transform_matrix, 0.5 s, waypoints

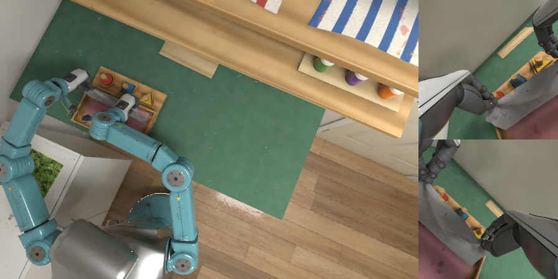R 645 10 980, 0 0 -100, 94 -35 0, 0, tips 16 41 122, 22 55 125, 4 55 124. L 719 176 999, 0 0 -100, -94 35 0, 0, tips 14 -43 123, 23 -43 123, 4 -48 126. Base. Camera 437 -305 1932, 11 0 -99, 6 -100 0
right matrix: 0.352 0.936 -0.002 0.645 0.936 -0.352 0.002 0.010 0.001 -0.003 -1.000 0.980; gripper: 0.000; thumb: 0.016 0.041 0.122; index: 0.022 0.055 0.125; middle: 0.004 0.055 0.124
left matrix: -0.348 -0.938 -0.002 0.719 -0.938 0.348 0.005 0.176 -0.004 0.003 -1.000 0.999; gripper: 0.000; thumb: 0.014 -0.043 0.123; index: 0.023 -0.043 0.123; middle: 0.004 -0.048 0.126
base: 0.000 0.000 0.000

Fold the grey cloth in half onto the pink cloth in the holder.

right matrix: 0.352 0.936 0.000 0.643 0.936 -0.352 0.001 0.012 0.001 0.000 -1.000 0.960; thumb: 0.017 0.053 0.118; index: 0.020 0.044 0.121; middle: 0.004 0.051 0.122
left matrix: -0.347 -0.938 0.003 0.720 -0.938 0.347 0.006 0.176 -0.007 0.000 -1.000 0.974; thumb: 0.017 -0.059 0.116; index: 0.020 -0.036 0.120; middle: 0.005 -0.040 0.121
